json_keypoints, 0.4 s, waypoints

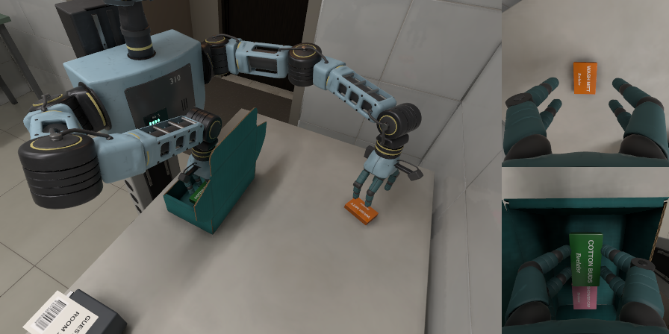R 297 -38 60, 2 -10 -99, -97 -23 1, 38, tips 18 -26 130, 19 28 131, -19 28 131, -19 -26 131. L 651 257 103, 10 -1 -99, -16 -99 0, 74, tips 19 45 131, 19 -45 131, -19 -45 131, -19 45 131. Base. Camera 714 -337 684, -45 53 -72, 74 67 4
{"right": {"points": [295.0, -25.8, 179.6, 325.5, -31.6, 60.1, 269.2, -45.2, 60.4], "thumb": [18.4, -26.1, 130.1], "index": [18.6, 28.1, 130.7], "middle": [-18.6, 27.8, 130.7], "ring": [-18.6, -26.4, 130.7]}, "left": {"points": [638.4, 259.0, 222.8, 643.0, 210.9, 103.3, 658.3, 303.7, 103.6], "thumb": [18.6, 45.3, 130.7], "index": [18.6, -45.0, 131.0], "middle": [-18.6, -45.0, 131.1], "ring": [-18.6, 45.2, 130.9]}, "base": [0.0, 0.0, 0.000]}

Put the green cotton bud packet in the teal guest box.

{"right": {"points": [293.9, -26.6, 158.5, 325.4, -31.8, 39.2, 268.0, -45.7, 39.2], "thumb": [18.4, -28.3, 130.1], "index": [18.6, 30.3, 130.7], "middle": [-18.6, 30.0, 130.7], "ring": [-18.6, -28.6, 130.7]}, "left": {"points": [638.0, 258.8, 223.2, 642.6, 210.6, 103.6, 657.9, 303.9, 104.0], "thumb": [18.5, 45.5, 130.7], "index": [18.6, -45.4, 131.0], "middle": [-18.6, -45.4, 131.1], "ring": [-18.6, 45.5, 130.9]}, "base": [-0.1, -0.1, 0.000]}
